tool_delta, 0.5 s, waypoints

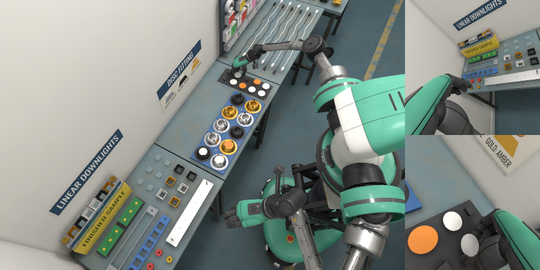R 125 1298 1145, -1 100 1, -99 -2 12, 23, tips 15 21 125, 15 74 126, 6 44 74, -10 40 66, -22 39 59. L 80 932 229, 0 100 0, 100 0 -2, 96, tips 15 12 123, 21 -106 124, 4 -106 125, -13 -107 122, -28 -104 102. Base. Camera 1318, -6 87 49, 100 7 0

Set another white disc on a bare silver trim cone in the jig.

R507503467500500500497t500502499i500497499m500500498r500500498l501500498 L500500500500500500500 B500500500
